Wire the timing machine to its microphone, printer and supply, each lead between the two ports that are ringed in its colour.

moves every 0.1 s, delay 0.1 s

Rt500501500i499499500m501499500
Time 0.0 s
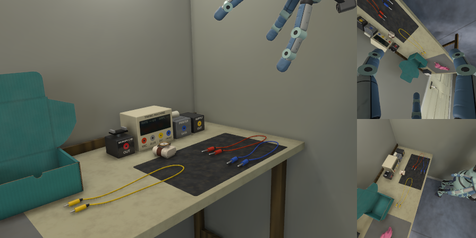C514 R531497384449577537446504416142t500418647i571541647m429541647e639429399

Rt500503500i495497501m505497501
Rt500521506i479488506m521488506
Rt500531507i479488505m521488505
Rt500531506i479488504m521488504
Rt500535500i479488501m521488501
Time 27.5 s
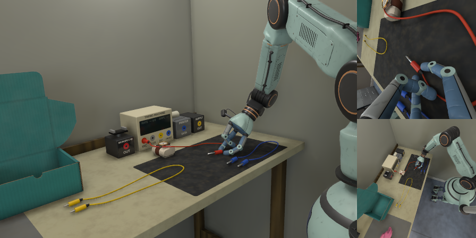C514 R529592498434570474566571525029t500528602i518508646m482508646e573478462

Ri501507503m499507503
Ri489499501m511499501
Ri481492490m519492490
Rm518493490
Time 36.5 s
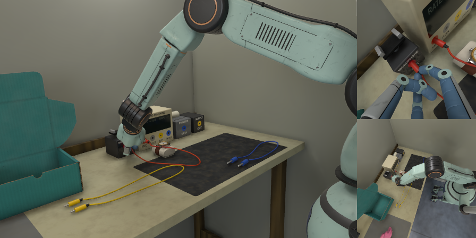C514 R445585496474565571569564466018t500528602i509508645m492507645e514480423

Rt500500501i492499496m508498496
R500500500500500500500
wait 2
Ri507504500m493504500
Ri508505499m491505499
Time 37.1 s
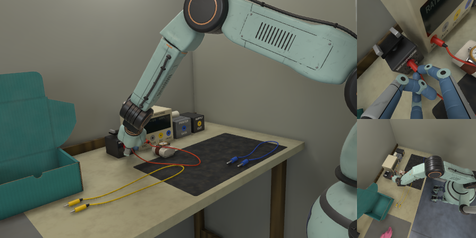C514 R446585496474565571569564467017t500528603i509506644m492506644e514480423

Rt500500499i508505499
Rt500500498i510505500m490506500
Ri504502502m495502502
Ri501500503m498500503
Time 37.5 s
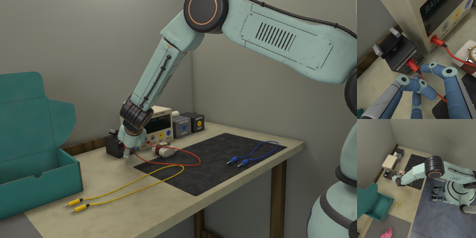C514 R446585496474565571569564467030t500528602i518511643m483510643e514480423

Rm501499502
Rt500500501m502499501
hold
hold
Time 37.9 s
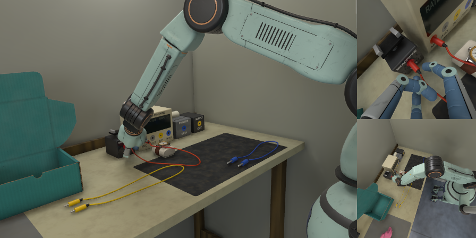C514 R446585496474565571569564467032t500528602i519511646m481511646e514480423

R499497499t500500501
R499494497
R501488494
R504484492499498499500
R509482492498495497500
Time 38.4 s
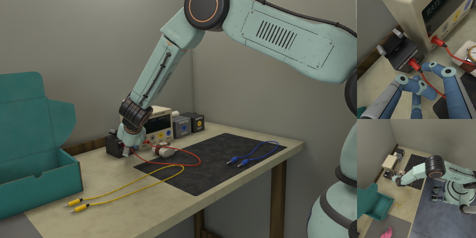C514 R445583494474565571569564467031t500528602i519511646m482511646e515478422

R516482494497493496500
R524485497496489494500
R530488500495486493500
R535489501494485493500
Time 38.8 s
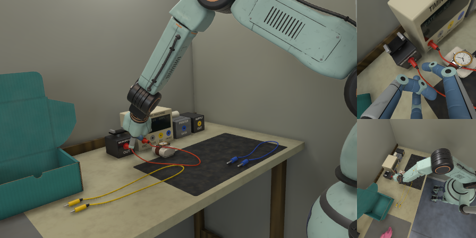C514 R452575491470569566576559472031t500528603i519511646m482511646e522468421

R537489501493484493500
R539491500493484494500
R540493500494484494500
R541496501493484494500
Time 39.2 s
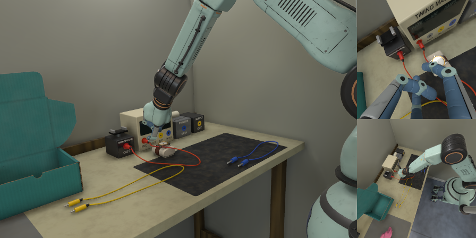C514 R467571491463578551586550486031t500528603i519511646m482511646e535456423

R543499501493483495500
R545501500493483496500
R546501500493483497500
R546501500492484497500
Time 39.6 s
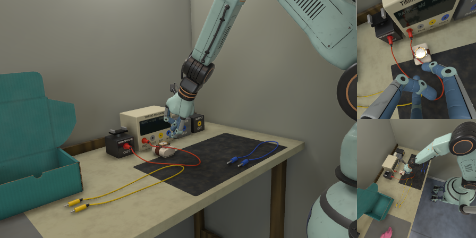C514 R485569490458585533590543504031t500528603i519511646m482511646e547450426

R547502500492483497500
R547502500492483498500
R547501501492483500500
R547501501492484501500
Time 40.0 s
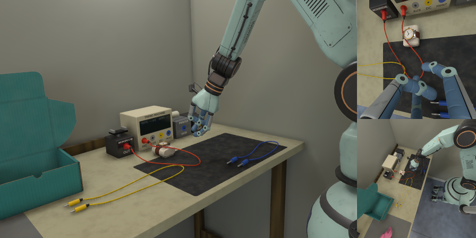C514 R505570489455588512588542522031t500528603i519511646m482511646e558448430

R547502501492484502500
R546504501491484502500
R545505501491484503500
R543505501491485505500
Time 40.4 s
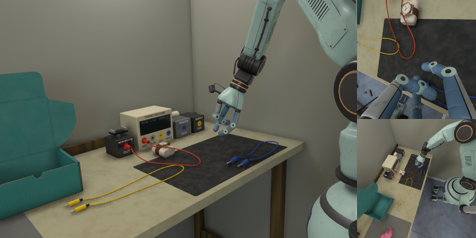C514 R525570488451587490579549537031t500528603i519511646m482511646e567450437

R541506500491485506500
R536509499491485506500
R528512498491485506500
R518514497492486505500
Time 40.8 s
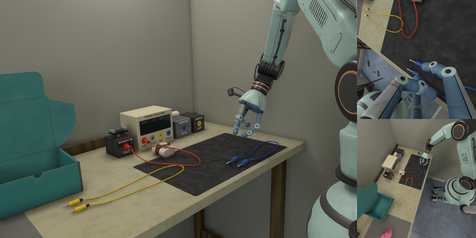C514 R543573487448579468565561546031t500528603i519511646m482511646e576458448

R510515496493489504500
R505512497495492503500
R502508498497495502500
R500504499499498501500
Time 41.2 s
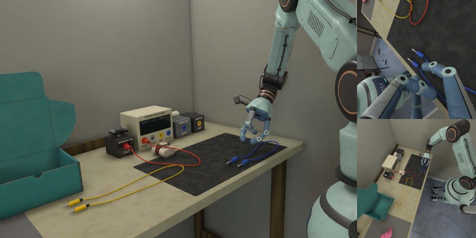C514 R549578485450572452552570550031t500528603i519511646m482511646e578468456

hold
hold
hold
hold
R498505495500498500500
